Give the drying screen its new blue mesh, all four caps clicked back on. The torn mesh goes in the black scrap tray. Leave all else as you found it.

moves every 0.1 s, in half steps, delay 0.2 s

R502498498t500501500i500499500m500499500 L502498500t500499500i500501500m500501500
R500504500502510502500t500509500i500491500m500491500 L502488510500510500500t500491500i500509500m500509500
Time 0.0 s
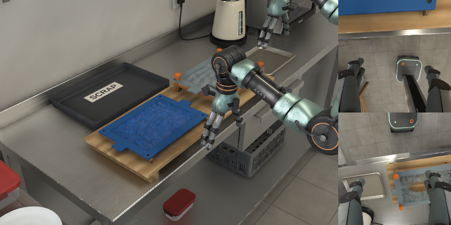C534 R591649590500600500428500431126t500425646i512574647m488574647e647617539 L537683495500600500572500569126t500575645i512426647m488426647e591640438

R494514502502526502500t500512500i500488500m500488500 L502474528500526500500t500488500i500512500m500512500
R492524502502548504500t500511500i500489500m500489500 L499454556502548498500t500489500i500511500m500511500
R488530502504568504500t500508499i500490499m500490499 L497438578502568498500t500492500i500511500m500511500
R490532500502582502500t500507500i500489500m500489500 L499432592502580498500t500493500i500511500m500511500
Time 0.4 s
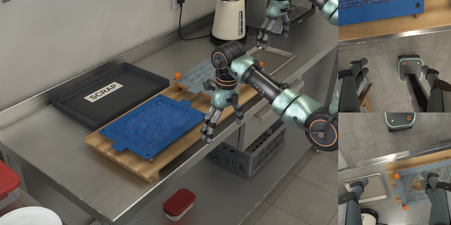C534 R590652590499600501416500445109t500436646i512562647m488562647e648617539 L537678500501600500584499555109t500564646i512437647m488437647e590638444

R494528496498586500500t500506500i500489500m500489500 L501438594502584498500t500494500i500511500m500511500
R496526494496588500500t500506500i500488500m500488500 L503454594502588500500t500494500i500511500m500511500
R496526494498588500500t500507500i500489500m500489500 L505476590502588502500t500494500i500511500m500511500
R496526494498588500500t500508500i500489500m500489500 L507494586500588502500t500493500i500511500m500511500
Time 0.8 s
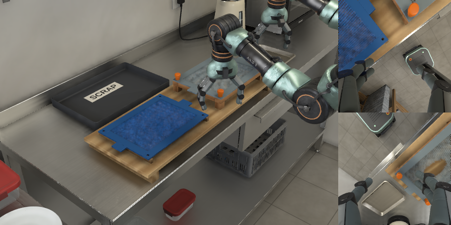C534 R588659590500600501400500502089t500444646i512549647m488549647e647618538 L536667520502600501600498499089t500556646i512450647m488450647e587630463

R494528494500588502500t500508500i500488500m500488500 L507502586500588502500t500492500i500511500m500511500
R494524494500576502500t500509500i500488500m500488500 L507502576502578504500t500491500i500512500m500512500
R496520494498564500500t500509500i500488500m500488500 L507498564502566504500t500491500i500512500m500512500
R500508496498542500500t500509500i500488500m500488500 L506496538502542502500t500491500i500512500m500512500
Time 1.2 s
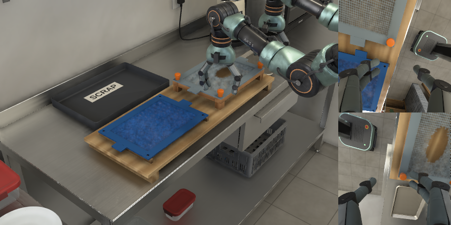C534 R586665589500600501419499558066t500453646i512536647m488536647e647618538 L537667538501600499581499442067t500547646i512463647m488463647e586621476

R502502496t500510500i500493500m500493500 L504496514t500491500i500511500m500511500
Rt500512500i500494500m500494500 L502496500502504500500t500489500i500506500m500506500
Rt500512500i500496500m500496500 Lt500488500i500505500m500505500
R502496498500500500500i500499500m500499500 Lt500487500
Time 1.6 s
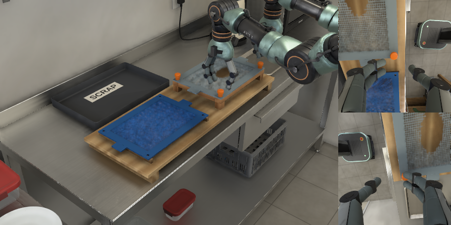C534 R586667589500600500431500572043t500465646i512525647m488525647e647618538 L538666543500600500569500428044t500536646i512476647m488476647e586617480

Rt500512496i500488497m500488497 Lt500494498i500506498m500506498
Rt500504500i500499500m500499500 Lt500480493i500516495m500516495
Rt500512496i500491497m500491497 L504498496t500497500i500499500m500499500
Rt500499501i500504501m500504501 L504496496
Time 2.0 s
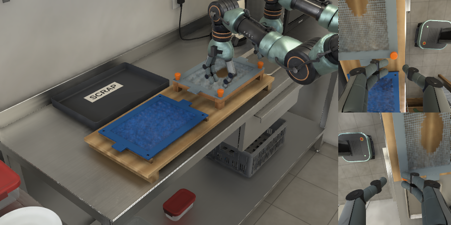C534 R586666589500600500431500572024t500478644i512518646m488518646e647617538 L538666543500600500569500428023t500523644i512483645m488483645e586617479

Lm500492502
Li500496501
Rt500498501
Lt500501500 B500498501
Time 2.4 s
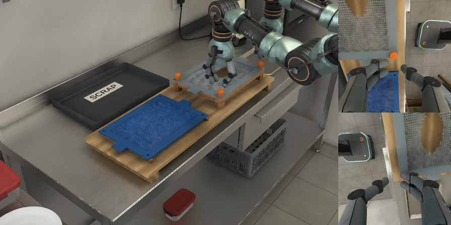C534 R586666589500600500431500572027t500477645i512521646m488521646e647617538 L538666543500600500569500428027t500522646i512478647m488479646e586618479

B502489508
B505474519
B509461529
B510457532
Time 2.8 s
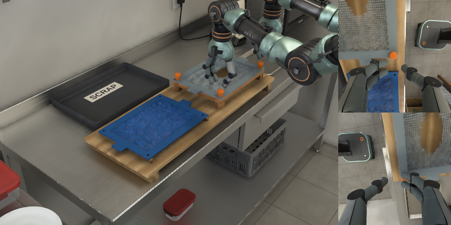C534 R584666589501600500429500571028t500477645i512522647m488522647e648617541 L538666542501600501571500429028t500523646i512478647m488478646e588618481

B508461529
B505476518
hold
hold
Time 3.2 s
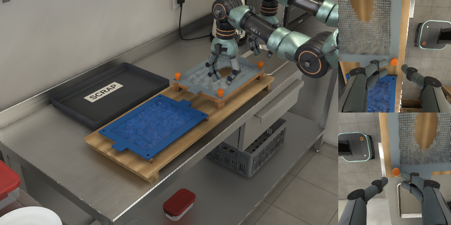C534 R585667599500600499424501565028t500477645i512522647m488522647e650617553 L542666548500600499576500435028t500523646i512478647m488478646e595618488

hold
R498496492
hold
hold
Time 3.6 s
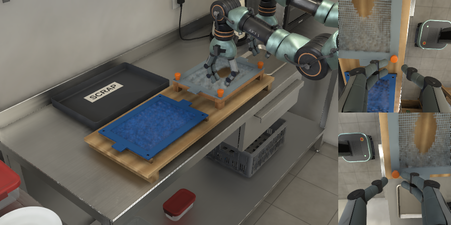C534 R582666594501600500424500565028t500477645i512522647m488522647e649617552 L539666544501600501576500435028t500523646i512478647m488478646e594618487

hold
hold
L498498492
hold
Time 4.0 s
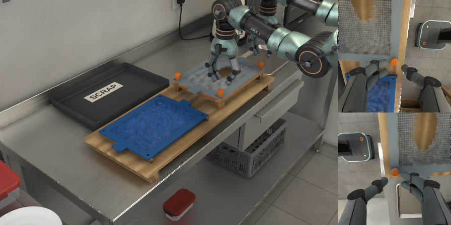C534 R584667597500600499424500565028t500477645i512522647m488522647e649617553 L541666547500600500576500435028t500523646i512478647m488478646e594618488

R500498494
R494502486494500506500 L504498500
R484506474488500512500
R474510456480500516500
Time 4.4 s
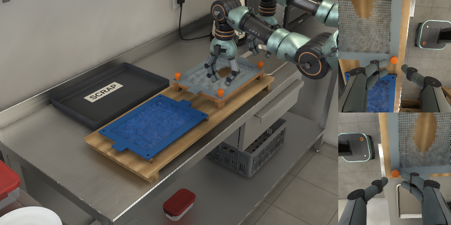C534 R582667595499600498424500565028t500477645i512522647m488522647e649618552 L540666546500600500576500435028t500523646i512478647m488478646e594618488

R467512444476500520500
R463516436474500524500
R463516436474500524500 L502500496
R463516438472500524500 L500514498
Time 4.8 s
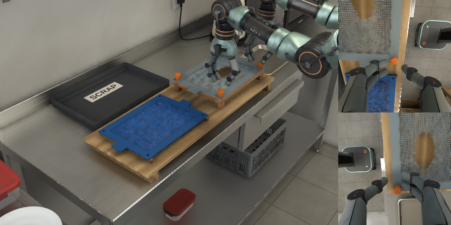C534 R575670585486597483424500565028t500477645i512522647m488522647e650619551 L541666546500600500576500435028t500523646i512478647m488478646e595618488

R463514440474500522500 L500530498
R463516438474500522500 L500538498
R463518440474500522500 L500538498
R474524454480500518500 L500532496
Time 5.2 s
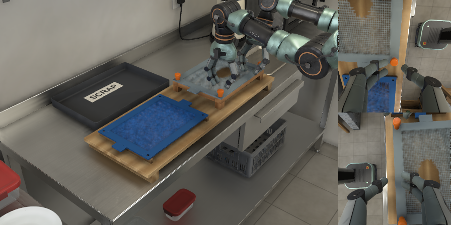C534 R566673572471589465424501565028t500477645i512522647m488522647e651620549 L540671546500600500576500435028t500523646i512478647m488478646e594618487

R486530470488500512500 L502526496
R500532484494500506500 L502514498
R506534492
R510534492
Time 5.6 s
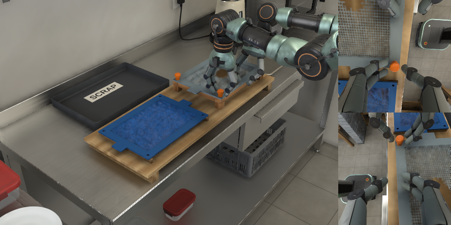C534 R562677565462582456424499565027t500477645i512522647m488520645e652621549 L540677546500600500576500435028t500523646i512478647m488478646e594618487

Rm500504503
Rm500504504
Rm500505505
Rm500506506
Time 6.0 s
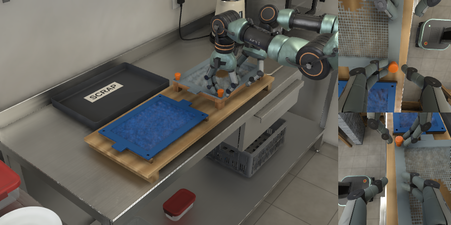C534 R561678565460581457424497565027t500477645i512522647m488519643e652621549 L540677546500600500576500435028t500523646i512478647m488478646e593618487

hold
Rm500508507 L500498502
Rm500509507
Rm500510507 L498500504
Rm500511506
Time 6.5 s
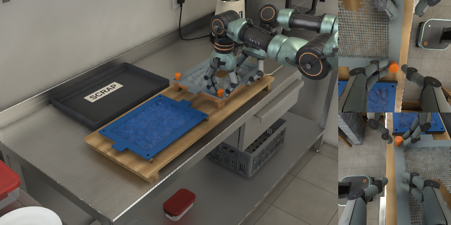C534 R561678565460581457424497565026t500477645i512522647m488518644e652621549 L540677546500600500576500435028t500523646i512478647m488478646e593618487

Rm500512506
Rm500513506
Rm500514506 L498500498t500494500i500505500m500504500
Rm500515506 L500498498
Rm500515506 Li500505500m500504500
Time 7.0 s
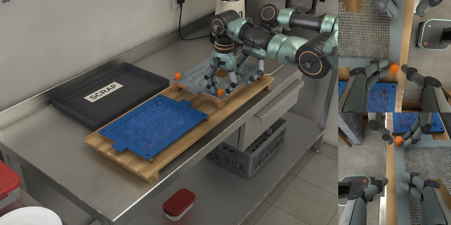C534 R562677565460581458424497565026t500477645i512522647m488518646e652621549 L540677546500600500576500435028t500523646i512478647m488478646e593617487

Rm500516506 Lt500494500i500505500m500504500
Rm500517506 Lt500495500i500505500m500504500
Lt500495500i500505500m500504500
Rm500518505 Lt500492496i500506497m500505498
